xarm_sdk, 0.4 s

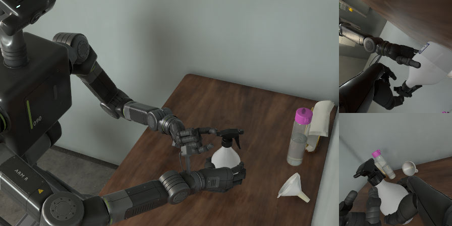R 624 146 66, -10 92 -39, 99 11 0, 80, tips 15 0 125, 21 95 125, 4 95 125, -13 93 121, -27 93 108. L 577 142 154, 93 14 34, -16 99 4, 29, tips 15 -16 124, 15 -77 125, 6 -44 68, -10 -40 60, -22 -40 54. Camera 864 -711 990, -34 69 -63, 91 41 -4
right.set_servo_cartesian([623.6, 146.4, 66.2, -179.6, -67.1, 95.8])
right.set_gripper_position(710)
right.move_thumb(15.0, -0.4, 124.6)
right.move_index(20.5, 94.6, 125.4)
right.move_middle(3.6, 94.9, 125.3)
right.move_ring(-12.9, 92.6, 121.4)
right.move_little(-27.3, 92.6, 108.0)
left.set_servo_cartesian([576.6, 142.1, 154.4, 6.8, 70.1, 15.7])
left.set_gripper_position(260)
left.move_thumb(15.1, -16.3, 124.3)
left.move_index(14.9, -77.0, 125.0)
left.move_middle(6.1, -44.4, 67.9)
left.move_ring(-10.2, -40.5, 59.6)
left.move_little(-21.7, -40.1, 54.3)

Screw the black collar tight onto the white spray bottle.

right.set_servo_cartesian([623.6, 146.4, 66.4, -179.6, -67.1, 95.7])
right.set_gripper_position(572)
right.move_thumb(16.2, 32.9, 122.8)
right.move_index(20.3, 77.0, 126.5)
right.move_middle(3.8, 86.0, 125.2)
right.move_ring(-12.3, 88.2, 121.5)
right.move_little(-27.2, 92.3, 108.5)
left.set_servo_cartesian([558.6, 139.5, 156.9, 6.7, 70.0, 15.7])
left.set_gripper_position(272)
left.move_thumb(15.3, -15.4, 124.3)
left.move_index(15.0, -77.5, 125.0)
left.move_middle(6.1, -43.9, 73.3)
left.move_ring(-10.2, -40.0, 64.9)
left.move_little(-20.7, -37.8, 57.5)
